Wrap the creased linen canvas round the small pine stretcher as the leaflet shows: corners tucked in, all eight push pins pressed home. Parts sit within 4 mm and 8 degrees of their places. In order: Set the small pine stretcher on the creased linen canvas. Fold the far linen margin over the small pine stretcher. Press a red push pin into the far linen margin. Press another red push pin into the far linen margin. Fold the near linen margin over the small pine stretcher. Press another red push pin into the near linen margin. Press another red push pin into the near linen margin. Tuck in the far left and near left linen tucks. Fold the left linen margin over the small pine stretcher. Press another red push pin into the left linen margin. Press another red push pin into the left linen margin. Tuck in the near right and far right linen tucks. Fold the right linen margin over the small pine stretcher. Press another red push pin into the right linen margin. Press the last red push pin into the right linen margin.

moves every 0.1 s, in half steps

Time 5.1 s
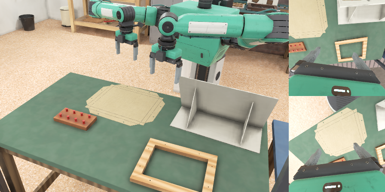C532 R481631553500600500578500437110e432590632 L523620474501600500578500437110e617562466

hold
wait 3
L513510489500498500465
L523522475500496500500
L540542452500492500500
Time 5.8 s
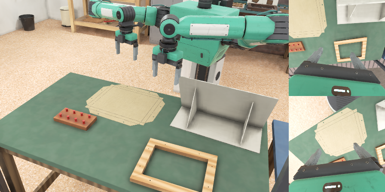C532 R481631553500600500578500437110e432590632 L525622471501600500578500438083e619563465

L553556434500490500500
L560564425500488500500e552538483
L560564425499488502500e551534488
L560564425499488502500e547536490
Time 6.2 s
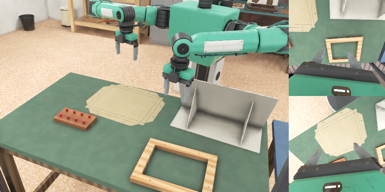C532 R481631553500600500578500437110e432590632 L536634456500600500583500444075e629570462

L561566426500488500500e544540490
L560564425500488500500
L561568423498488499500
L561566423497488500500
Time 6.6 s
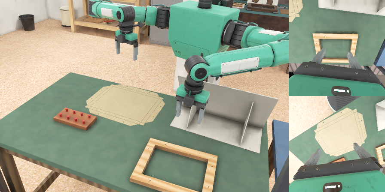C532 R481631553500600500578500437110e432590632 L548649440500600501588500452075e639579460

L560564425499486502500
L560566425500486500500e520532497
L560566425500488500500
L557564425497488500500
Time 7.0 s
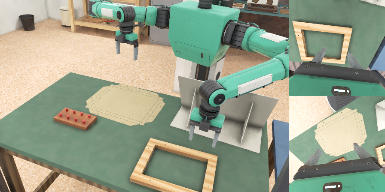C532 R481631553500600500578500437110e432590632 L559661426500600501591500459075e645586460

L556568430497488500500
L539572449
L525574469500496500500
L511558488
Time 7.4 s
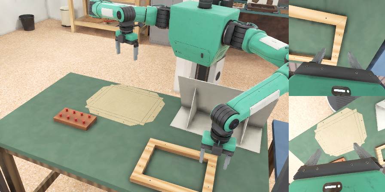C532 R481631553500600500578500437110e432590632 L569676413500600500594500465075e645594459

L504534498
L499514502
hold
hold
